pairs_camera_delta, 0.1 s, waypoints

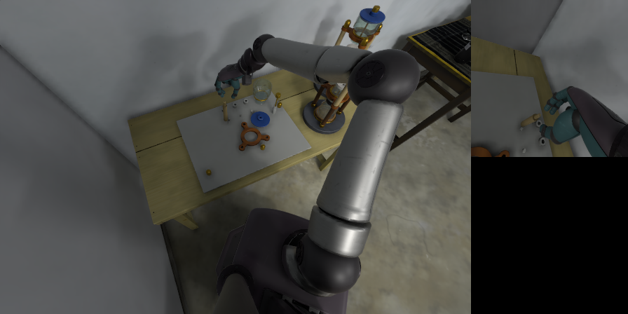R -30 -248 772, -3 44 90, -96 -27 10, 28, tips 15 26 125, 23 68 125, 6 69 125, -10 40 66, -22 39 60. Camera 749, 0 -45 -89

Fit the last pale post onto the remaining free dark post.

position x=-14 y=+7 z=+19 rotation rx=-0.1 ry=-0.2 rz=-0.5 grip=+1 thumb thumb_x=+0 thumb_y=+0 thumb_z=+0 index index_x=+0 index_y=+0 index_z=+0 middle middle_x=+0 middle_y=+1 middle_z=-1 ring ring_x=+0 ring_y=+0 ring_z=+0 little little_x=+0 little_y=+0 little_z=+0
